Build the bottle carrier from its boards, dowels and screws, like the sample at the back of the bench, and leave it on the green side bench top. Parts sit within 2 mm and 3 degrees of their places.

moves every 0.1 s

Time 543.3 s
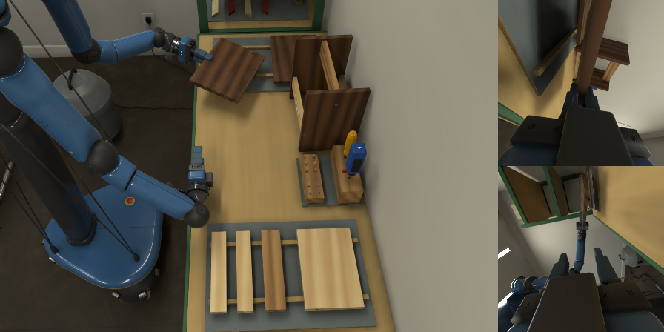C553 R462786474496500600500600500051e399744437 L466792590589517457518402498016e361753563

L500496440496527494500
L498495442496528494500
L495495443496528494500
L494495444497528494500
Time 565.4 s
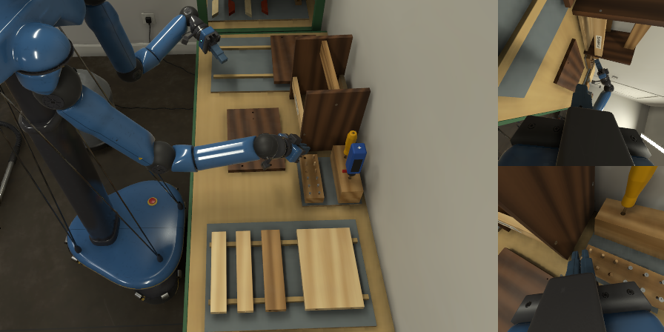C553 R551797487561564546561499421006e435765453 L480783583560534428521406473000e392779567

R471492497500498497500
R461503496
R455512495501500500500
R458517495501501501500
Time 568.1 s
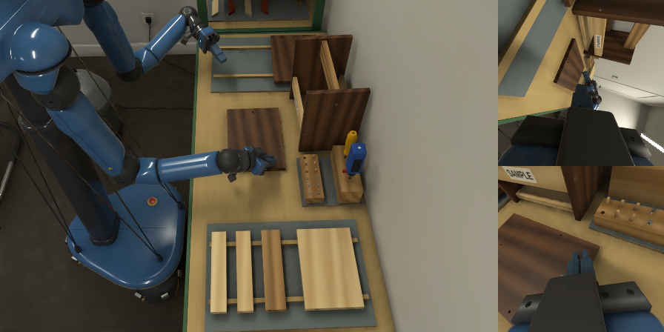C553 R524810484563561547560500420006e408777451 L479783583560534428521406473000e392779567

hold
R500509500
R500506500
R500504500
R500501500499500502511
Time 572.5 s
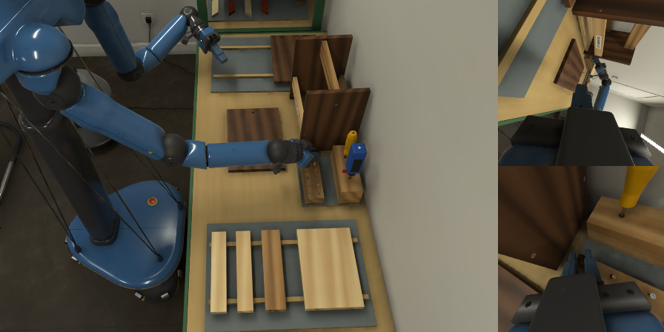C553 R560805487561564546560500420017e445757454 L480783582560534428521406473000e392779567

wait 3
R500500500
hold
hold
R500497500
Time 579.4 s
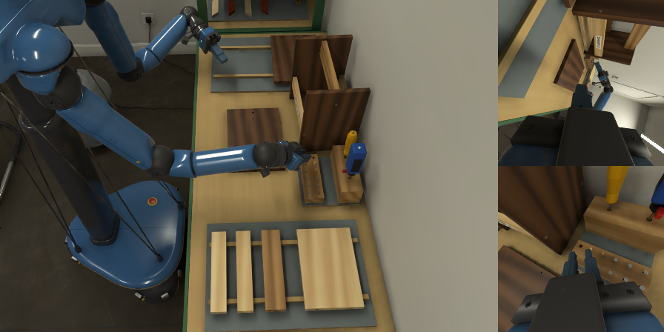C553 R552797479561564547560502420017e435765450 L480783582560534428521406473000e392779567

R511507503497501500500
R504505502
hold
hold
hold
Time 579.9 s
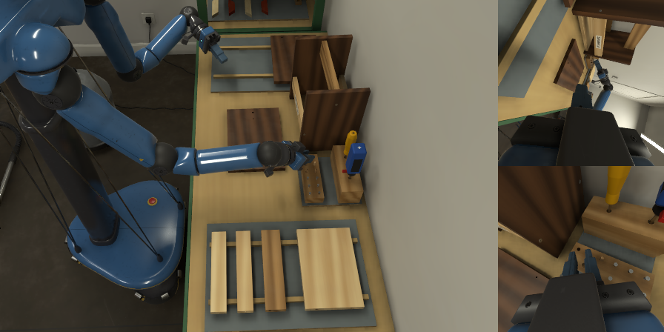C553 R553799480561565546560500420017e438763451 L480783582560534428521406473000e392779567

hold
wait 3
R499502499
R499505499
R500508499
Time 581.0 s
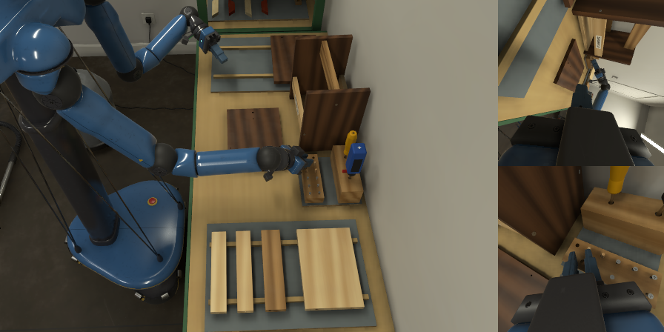C553 R553804480561564546560500420017e437764450 L480783583560534428521406473000e392779567

R500503500
hold
hold
R500500500500500500483
hold
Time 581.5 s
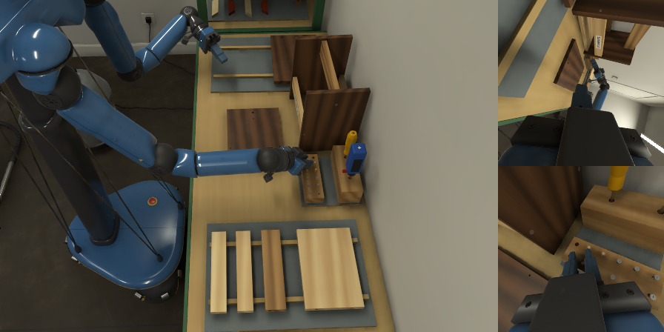C553 R553805480561564546560500420017e437764450 L480783583560534428521406473000e392779567

hold
hold
hold
hold
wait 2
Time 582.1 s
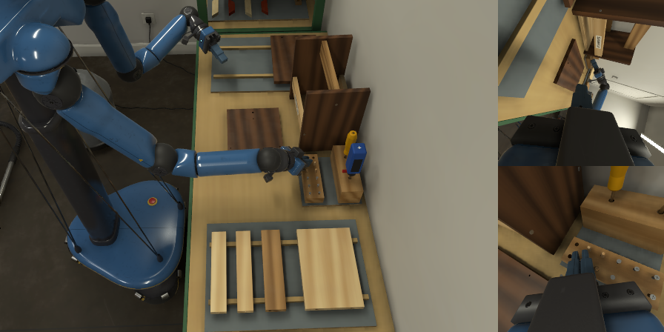C553 R553805480561564546560500420006e437764450 L480783583560534428521406473000e392779567

R500497500
R500494500
R499491500
R499487500
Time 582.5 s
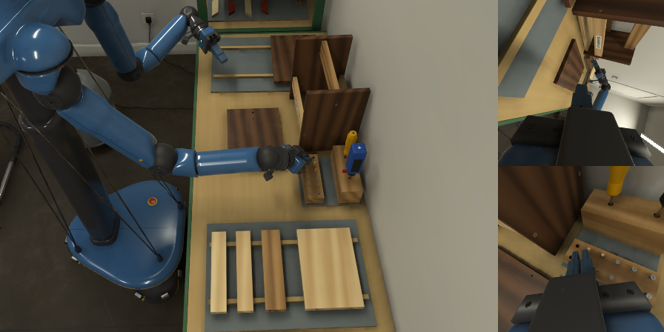C553 R553802480561564546560500420006e437764450 L480783582560534428521406473000e392779567

R497483503500500499500
R493482507500501498500
R486484514500501497500
R480486523500500495500
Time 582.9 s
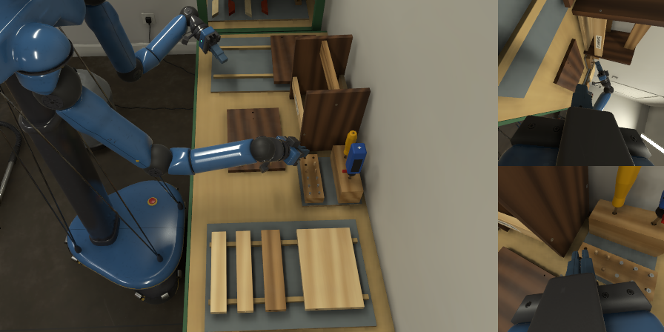C553 R549795484564562545560497420006e433766452 L480783582560534428521406473000e392779567

R474489533500500494500
R470492540500501494500
R469496545500500495500
R470499547500499496500
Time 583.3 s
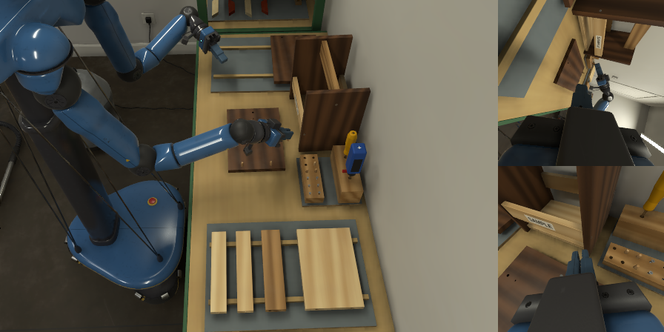C553 R536792502569557545559492419006e420773457 L480783583560534428521406473000e392779567

R472503549
R474506549500499500500
R474508550499499502500
R473511549499499503500
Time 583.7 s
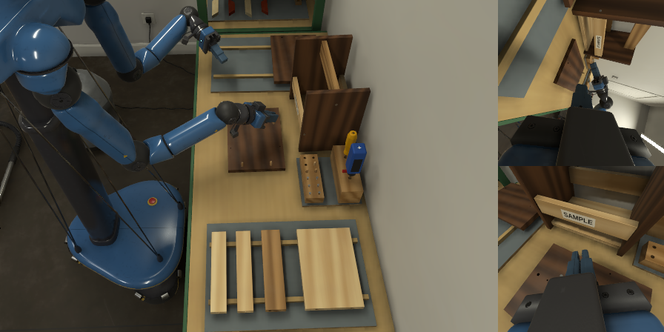C553 R524795524568558545560492420006e414774462 L480783582560534428521406473000e392779567

R471514547500499504500
R471516544501499505500
R473516538501500506500
R477513530501500506500
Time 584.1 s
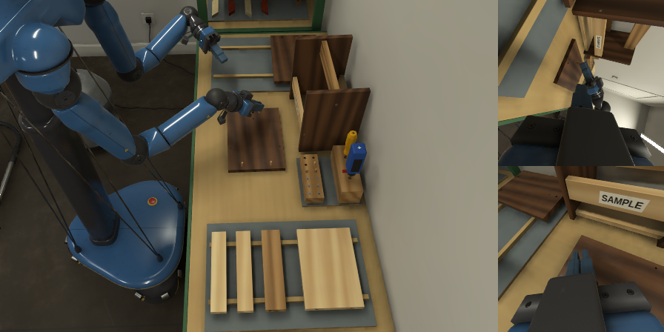C553 R512802542564562546560497420006e411774467 L480783583560534428521406473000e392779567

R483510520501500504500
R489507512501500503500
R494504505
hold
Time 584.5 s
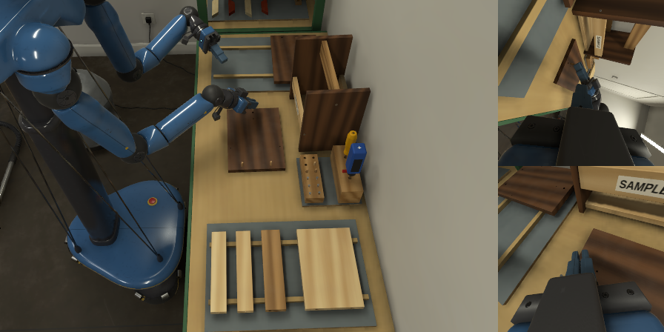C553 R508804547561564546560500420006e410774469 L480783583560534428521406473000e392779567

hold
hold
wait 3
R500501501
R500503501499500500500
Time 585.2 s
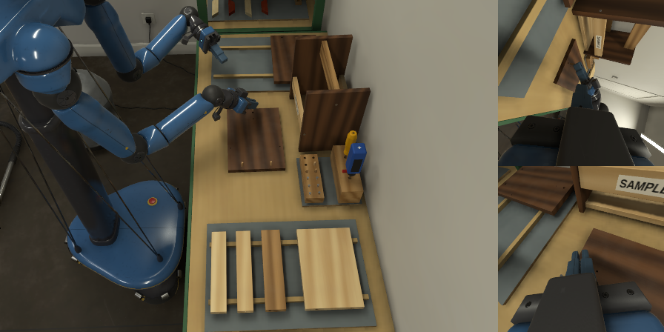C553 R508805547561564546560500420006e411774469 L480783582560534428521406473000e392779567

R500505500499500501500
R500507500
R500509500
R500510500
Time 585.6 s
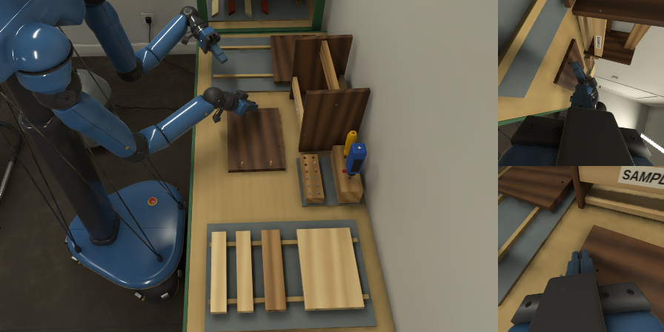C553 R508808547561565546560500420006e411774470 L480783583560534428521406473000e392779567

R500510500
R500513500
R500514500
R500513500
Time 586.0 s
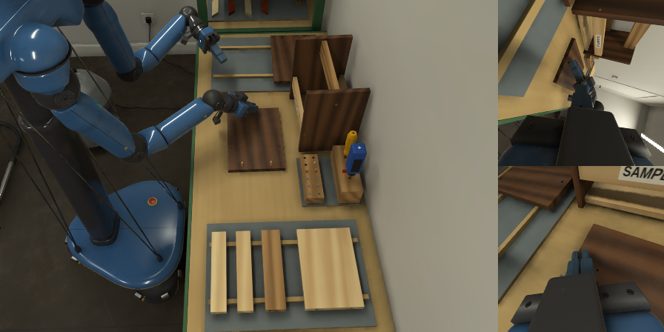C553 R508810547562563546560500420006e411774469 L479783582560534428521406473000e392779567

R500513500
hold
hold
R500508500
R500505500
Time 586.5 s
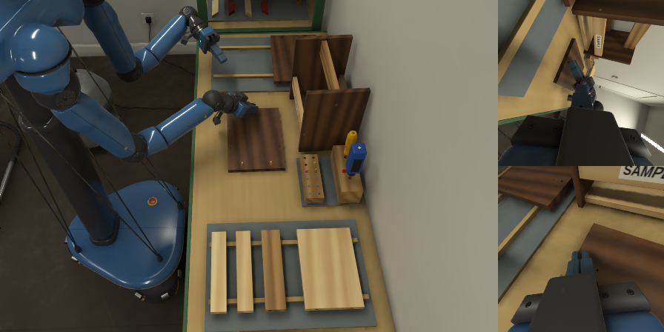C553 R508810547562564546560500420006e411774469 L479783582560534428521406473000e392779567

R500503500
R500501500499500501511
R500500500
hold
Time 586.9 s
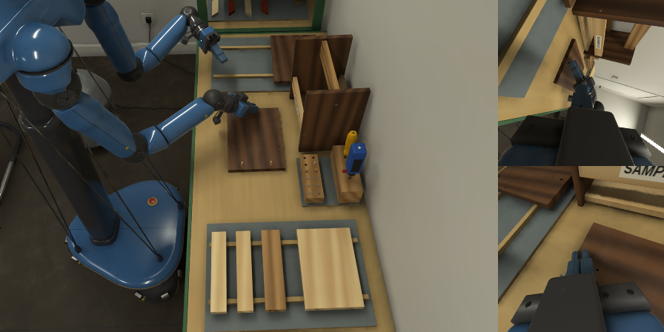C553 R508810547561565546560500420006e411774469 L480783583560534428521406473000e392779567

hold
hold
hold
R500499500
R500496500
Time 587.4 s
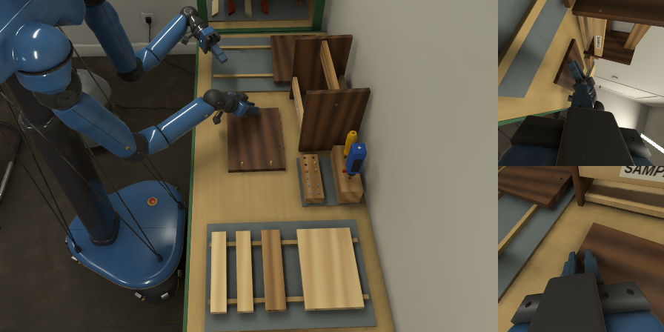C553 R508810547561565546560500420017e411774470 L480783583560534428521406473000e392779567

R500493500
R500488497499500500500
R501483491497499499540
R502479480493498496540
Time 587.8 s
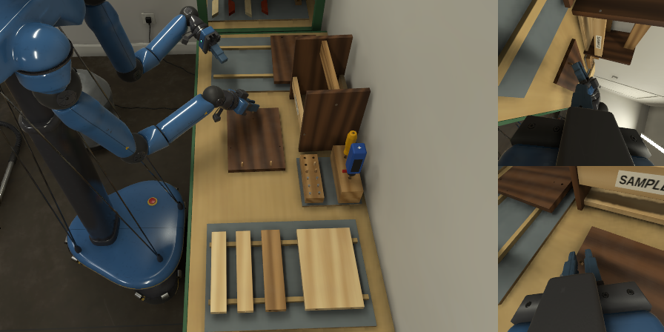C553 R509805545561566545561498420017e411774469 L480783583560534428521406473000e392779567

R504478469489497494540
R506480456485497493540
R508482446481497493540
R508486440479498494528
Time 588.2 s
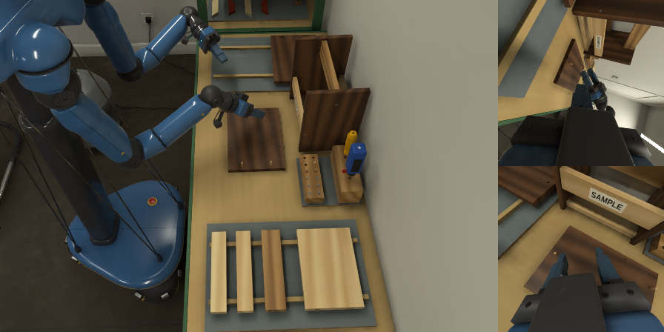C553 R511796527566568533563475427062e408776464 L480783582560534428521406473000e392779567

R509488439478499495500
R509491437477499497500
R509493437477500499500
R508495436477501501500
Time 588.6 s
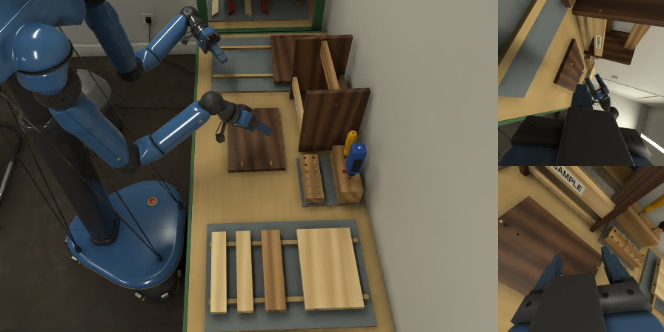C553 R514792500568572511563449441075e407777460 L480783583560534428521406473000e392779567

R508497436477501503500
R507498435477501505500
R506499435477502507500
R505500435478502508500
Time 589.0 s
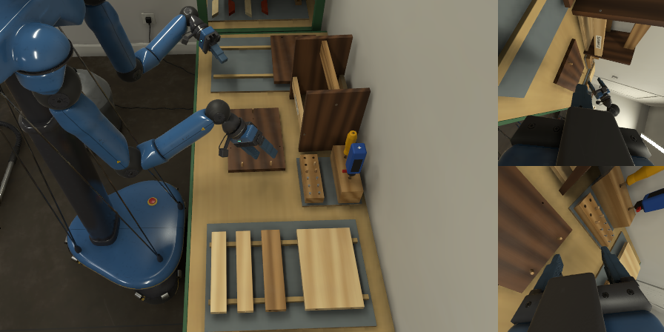C553 R517791471563576484566437460075e410776457 L480783582560534428521406473000e392779567

R504501436479502510500
R503503436479502512500
R502503435480502514500
R501503435481501516500
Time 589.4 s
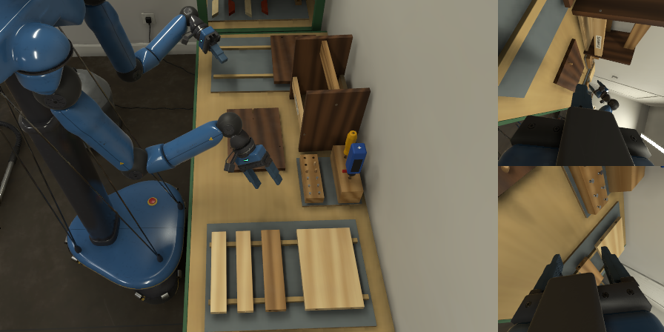C553 R518792443549577460577440477075e416774454 L480783583560534428521406473000e392779567

R501503436483501517500
R501505437484500518500
R501505438485499519500
R502506438486498521500
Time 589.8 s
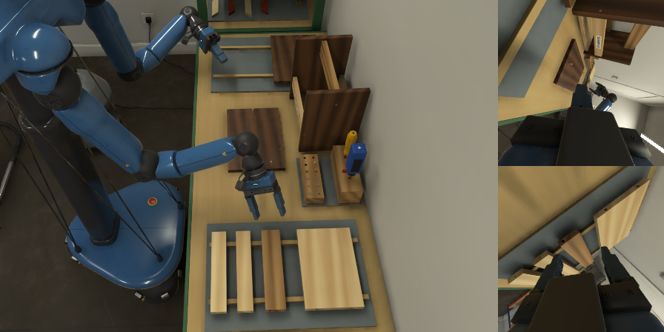C553 R518794416528576441591459490075e425771450 L480783583560534428521406473000e392779567

R503506438488497521500
R503508442491496521500
R502511447493495520500
R502512458494496516500
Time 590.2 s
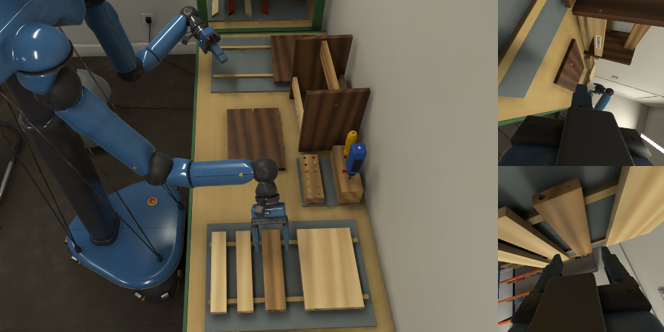C553 R519797390508573432599489500075e436764442 L480783582560534428521406473000e392779567

R502512471496496511500
R502509485498497506500
R501507495
hold
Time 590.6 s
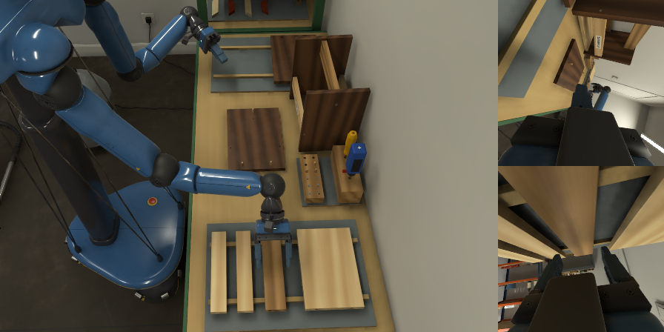C553 R520802382503571429600500503075e440761439 L480783582560534428521406473000e392779567

R500501500500500500500
hold
hold
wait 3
R500502499
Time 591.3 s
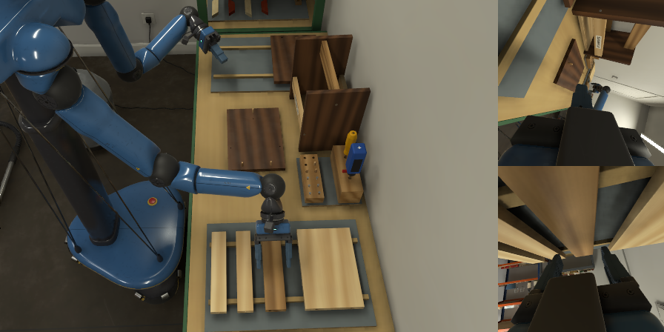C553 R520802382503571429600500503075e440761439 L480783582560534428521406473000e392779567

R500505499
R500510499
R500513500
R500514500
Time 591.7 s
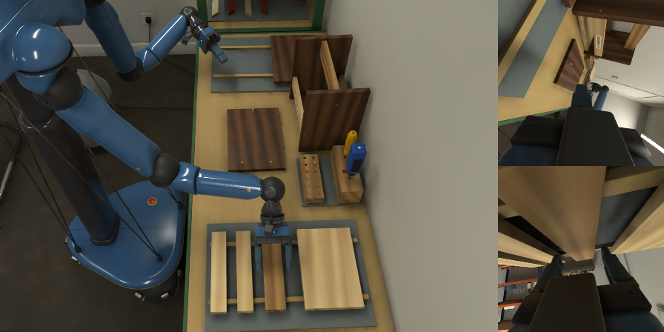C553 R520806382502571429600500503075e440761439 L480783582560534428521406473000e392779567

R500513500
R500509500
R500505500
R500502500
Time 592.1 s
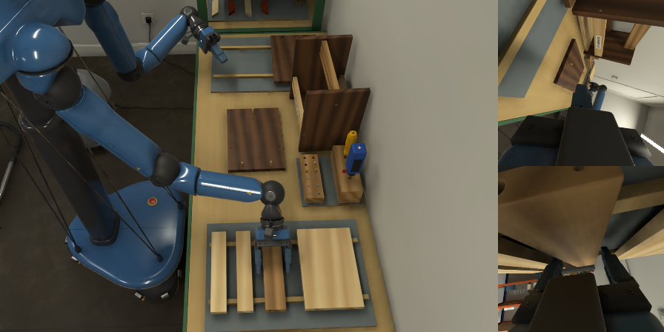C553 R520810382502571429600500503075e441761439 L480783582560534428521406473000e392779567

hold
R500500500500500500460
R500500500500500500460
R500500500500500500460
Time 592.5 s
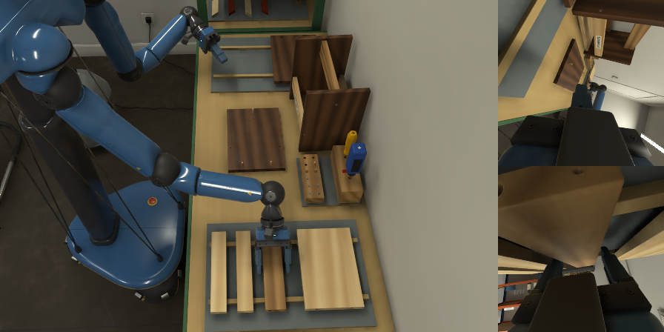C553 R520811382502571429600500503067e441760439 L480783582560534428521406473000e392779567

R500500500500500500460
R500499500500500500490
R499499500500500500490
R500499500500500500490
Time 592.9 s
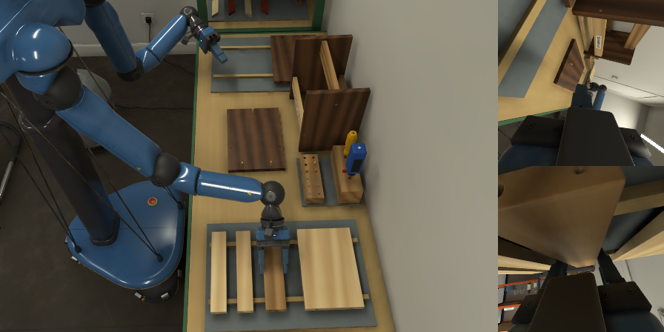C553 R520811382503571429600500503058e441761439 L480783582560534428521406473000e392779567

hold
hold
hold
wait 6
R499495500
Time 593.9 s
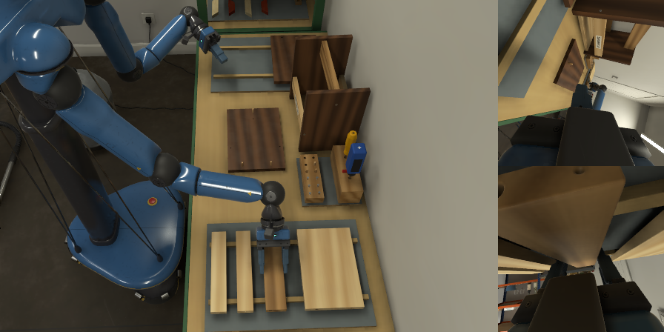C553 R520811382502571429600500503058e441760439 L480783582560534428521406473000e392779567

R499490501
R500484504500501499500
R501479509500501497500
R502478520500502493500
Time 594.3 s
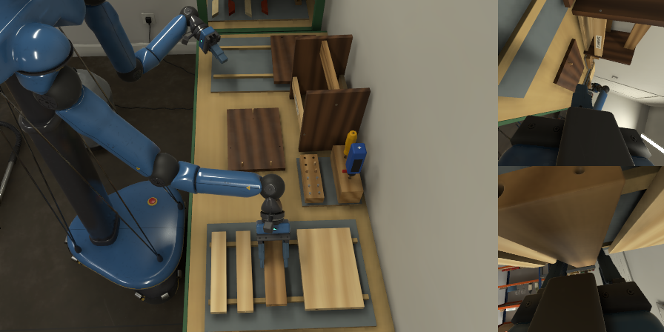C553 R521803385504571429600496502058e440761439 L480783582560534428521406473000e392779567

R503480532500504489500
R503485545500506484500
R503488555501507480500
R502489559504507478500
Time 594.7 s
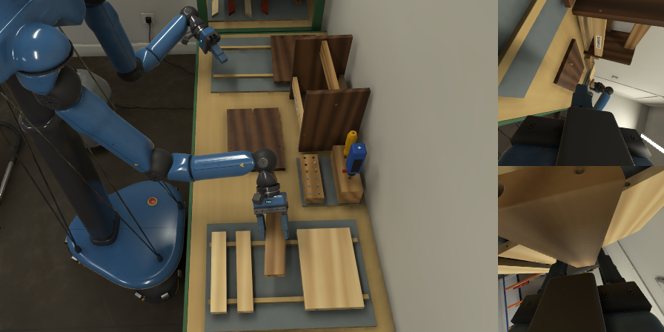C553 R522797406516569430595471493058e434766447 L480783582560534428521406473000e392779567

R500488559506508477500
R498488559507508477500
R497487559509508477500
R496486559512509476500
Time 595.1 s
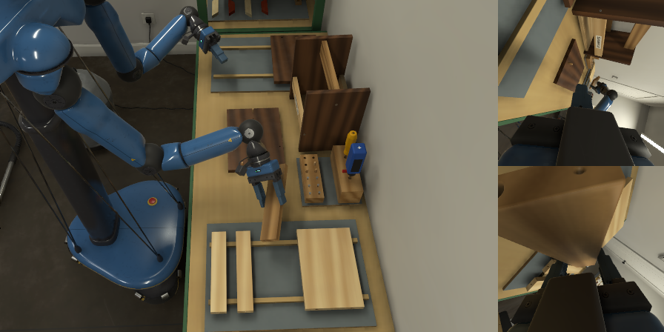C553 R521792432532569435578441477058e427770455 L480783582560534428521406473000e392779567

R495485560514509476500
R494485560515508478500
R493485560517508479500
R493485560519508479500
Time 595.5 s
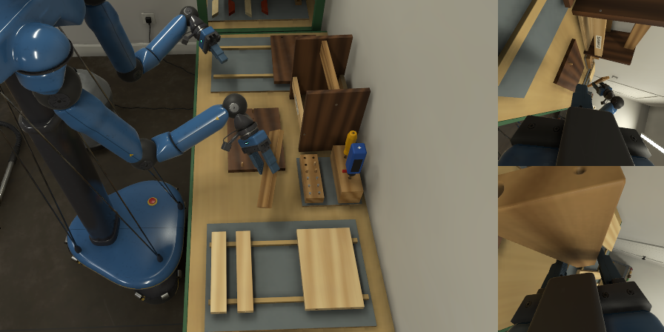C553 R519785458548569447550428452058e421772462 L480783583560534428521406473000e392779567

R493486560521508481500
R493486560522508483500
R493487561523507484500
R492488562523507486500
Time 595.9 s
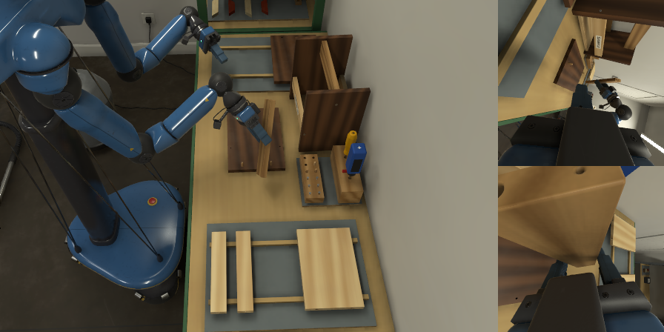C553 R516780481560570461528437428058e418772468 L480783582560534428521406473000e392779567

R492489562523506488500
R492490562523506490500
R491491562524505492500
R491493562523504494500
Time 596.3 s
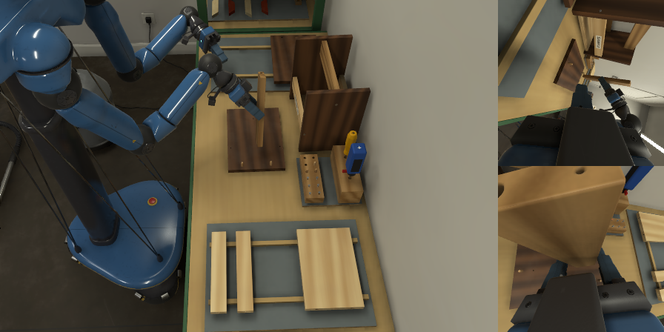C553 R512776509568571480512463408058e417770475 L480783583560534428521406473000e392779567

R490494562522504496500
R490497558520503498500
R491500552518502499500
R493503539513502499500
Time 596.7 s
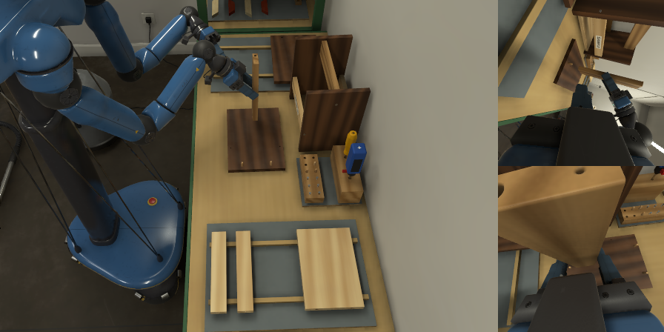C553 R508775536570571500505494400058e417767482 L480783583560534428521406473000e392779567

R495506526509501500500
R497506513
R499504504
R500502500
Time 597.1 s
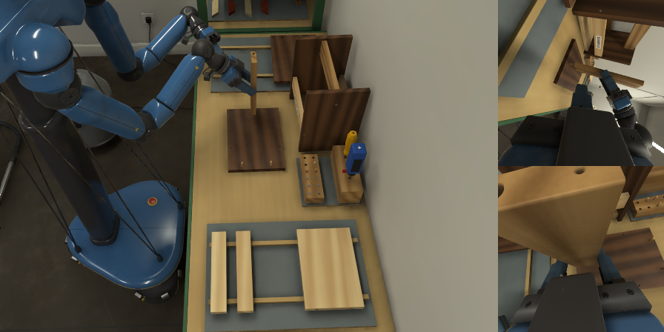C553 R507778541570571503505500400058e417767484 L480783582560534428521406473000e392779567

hold
hold
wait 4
R499501500501500499500
R499503500
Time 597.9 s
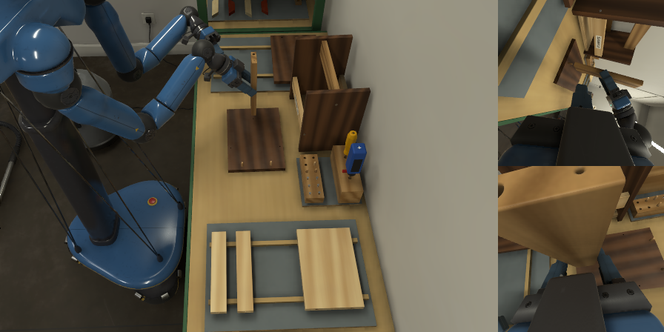C553 R507778541571571503505500400058e416767484 L480783583560534428521406473000e392779567

R499505500
R499506500
R499508500
R499509500
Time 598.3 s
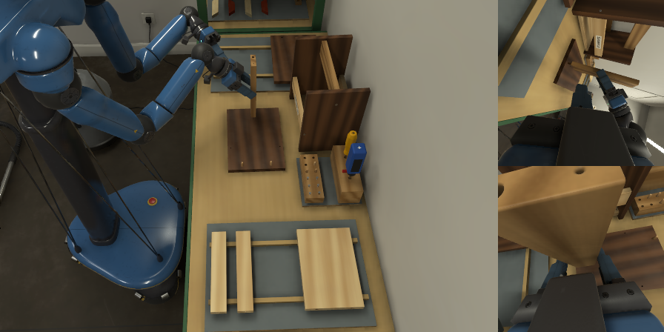C553 R506781541571571504505500400058e415768483 L480783583560534428521406473000e392779567

R500510500
R499513500
R500517500
R500521500
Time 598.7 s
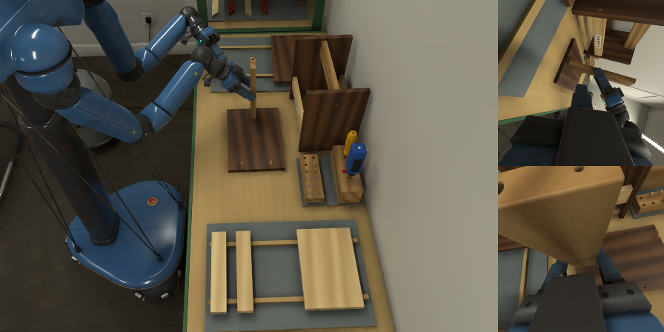C553 R507784541572569504505500400058e415768482 L480783582560534428521406473000e392779567

R499523500
R499525500
R499525500
R499521500
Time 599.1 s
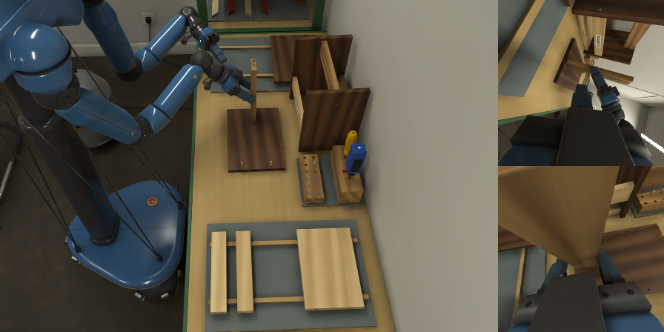C553 R507786541574567504505500400058e414769481 L479783582560534428521406473000e392779567

hold
hold
hold
R499517500
R499514500
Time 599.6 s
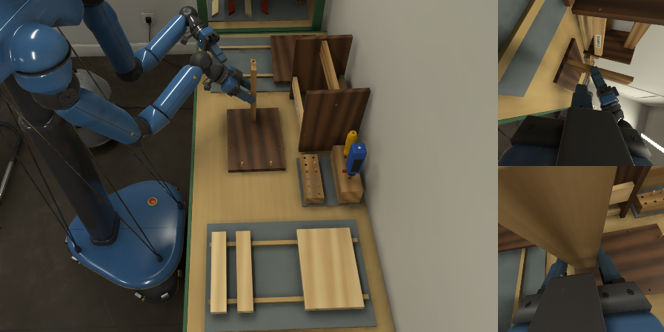C553 R507787541574567504504501400058e413769481 L479783582560534428521406473000e392779567

R499509500
R499504500
R499500500
R499498500500500503522
